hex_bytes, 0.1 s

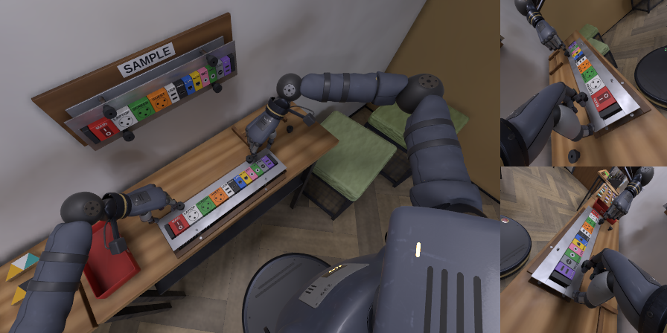R 28 645 415, 0 100 0, -79 0 -62, 26, tips 15 18 124, 15 74 125, 6 43 74, -10 40 66, -21 39 60. L -256 647 204, 0 100 0, -79 0 -61, 24, tips 15 -18 124, 15 -72 125, 6 -43 74, -10 -40 66, -21 -39 59. Base. Camera 711, -1 88 48, 100 2 0

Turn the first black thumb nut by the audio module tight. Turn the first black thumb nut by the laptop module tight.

84D84A7F2800800800BA98008008008068198018008008008008008008008008007E57BE807800800800BA48008008008047ED7FE800800800800800800800800800800800800
